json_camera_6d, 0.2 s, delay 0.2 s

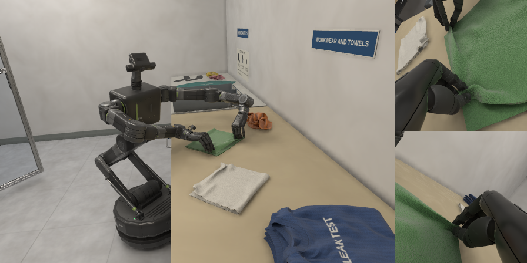R 75 94 1432, 61 79 -10, 55 -51 -66, 0, tips 16 40 124, 22 53 127, 2 49 125, -13 47 122, -28 49 109. L 239 32 1576, 11 93 34, 59 -34 73, 0, tips 20 -43 123, 23 -58 128, 2 -47 125, -12 -47 122, -28 -49 109. Base. Camera 1458, -6 -93 -37
{"right": {"position": [0.075, 0.094, 1.432], "rotation": [0.573, -0.345, 0.743, 0.551, -0.509, -0.661], "gripper": 0.000, "thumb": [0.016, 0.040, 0.124], "index": [0.022, 0.053, 0.127], "middle": [0.002, 0.049, 0.125], "ring": [-0.013, 0.047, 0.122], "little": [-0.028, 0.049, 0.109]}, "left": {"position": [0.239, 0.032, 1.576], "rotation": [-0.801, -0.124, 0.586, 0.589, -0.339, 0.733], "gripper": 0.000, "thumb": [0.020, -0.043, 0.123], "index": [0.023, -0.058, 0.128], "middle": [0.002, -0.047, 0.125], "ring": [-0.012, -0.047, 0.122], "little": [-0.028, -0.049, 0.109]}, "base": [0.000, 0.000, 0.000]}

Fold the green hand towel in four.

{"right": {"position": [0.074, 0.089, 1.429], "rotation": [0.573, -0.345, 0.743, 0.551, -0.509, -0.661], "gripper": 0.028, "thumb": [0.015, 0.023, 0.125], "index": [0.021, 0.070, 0.125], "middle": [0.004, 0.067, 0.125], "ring": [-0.013, 0.066, 0.122], "little": [-0.028, 0.071, 0.109]}, "left": {"position": [0.242, 0.031, 1.581], "rotation": [-0.801, -0.125, 0.586, 0.589, -0.340, 0.733], "gripper": 0.047, "thumb": [0.014, -0.012, 0.124], "index": [0.021, -0.078, 0.126], "middle": [0.003, -0.079, 0.126], "ring": [-0.013, -0.079, 0.122], "little": [-0.028, -0.077, 0.110]}, "base": [0.000, 0.000, 0.000]}
